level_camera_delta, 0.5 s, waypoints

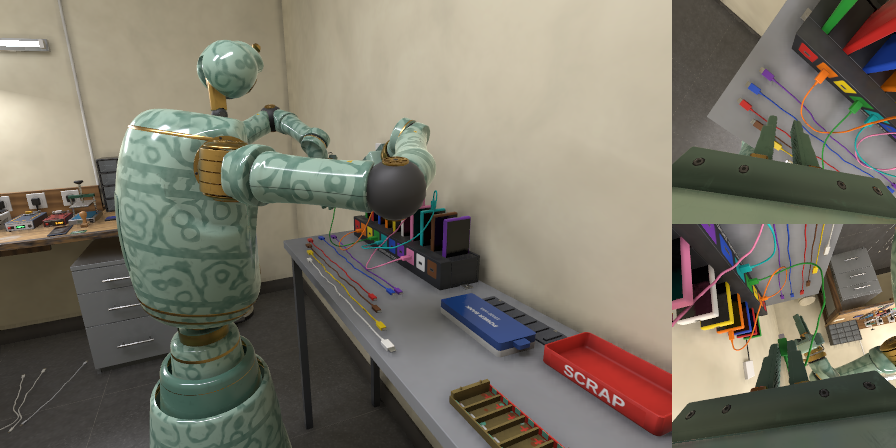R 94 153 994, -31 53 79, -93 0 -36, 11. L -39 266 1210, 13 98 14, 73 0 -69, 21. Base. Camera 406, -1 26 96, 100 4 0

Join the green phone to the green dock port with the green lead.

R503497550499500500489 L469511574501460500500 B500500500
